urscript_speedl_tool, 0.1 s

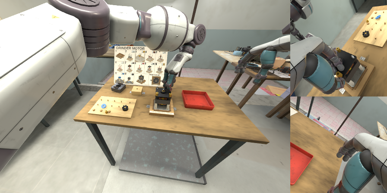R 489 199 426, 0 100 -1, 13 1 99, 90, tips 22 3 153, 34 113 155, 9 113 154. L 137 278 456, 0 100 0, 61 0 79, 17, tips 21 -39 153, 33 -77 155, 9 -76 154. Base. Head 4 38. Camera 418, 0 61 79, 100 0 0

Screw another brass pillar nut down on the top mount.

speedl(in_tool([0.000, 0.000, 0.000, 0.00, 0.00, 0.00]), a=5) # right
rq_move(62) # right
set_thumb([0.000, 0.000, 0.000]) # right
set_index([0.000, 0.000, 0.000]) # right
set_middle([0.000, 0.000, 0.000]) # right
speedl(in_tool([0.002, -0.003, -0.002, 0.00, 0.00, -0.31]), a=5) # left
rq_move(222) # left
set_thumb([0.001, -0.008, 0.010]) # left
set_index([0.000, 0.000, 0.000]) # left
set_middle([0.000, 0.000, 0.000]) # left
set_base([0.000, 0.000, 0.00])
set_head([0.00, 0.00])
